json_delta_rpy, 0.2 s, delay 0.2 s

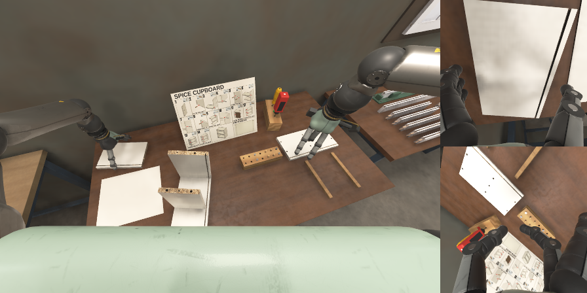R 505 -346 263, 25 -8 -97, -87 42 -26, 20, tips 0 -20 145, 23 103 129, 0 18 147, -23 102 129. L 547 515 38, 2 0 -100, -100 -3 -2, 126, tips 0 91 135, 23 -89 137, 0 -89 137, -23 -89 137. Base. Head 0 57. Camera 125 1 755, 54 0 -84, 0 -100 0

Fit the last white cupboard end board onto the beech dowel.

{"left": {"position": {"x": -0.7, "y": 0.2, "z": -8.0}}}
